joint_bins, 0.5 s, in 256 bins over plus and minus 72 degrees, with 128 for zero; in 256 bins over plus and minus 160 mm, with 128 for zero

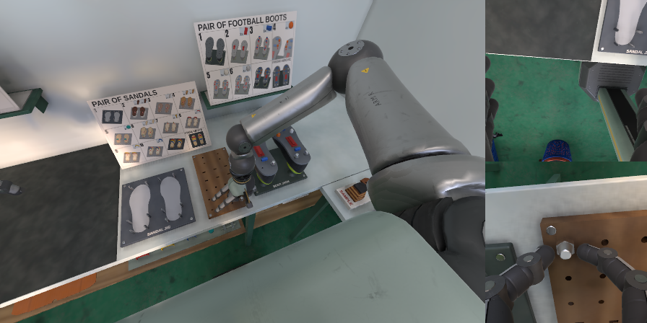R joints 97 28 -124 118 -59 -9 86, 409 -132 22, 0 1 -100, 1 100 1, 20, tips 0 -20 145, 23 103 129, 0 18 146, -23 103 129. L joints -15 133 16 109 -71 37 -142, 453 425 333, 0 0 -100, 0 -100 0, 126, tips 0 76 145, 23 -74 147, 0 -74 147, -23 -74 147. Torso joints 759. Base. Head -21 53. Camera 124 -25 660, 56 -22 -80, -36 -93 0

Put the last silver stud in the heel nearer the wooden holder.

128 128 128 128 128 128 128 0 128 138 125 128 125 131 128 116 125 128 126 130 128 128 128 128 128 128 128 255 128 128 128 128 128 128 128 128 128 128 128 128 128 128 128 128 128 128
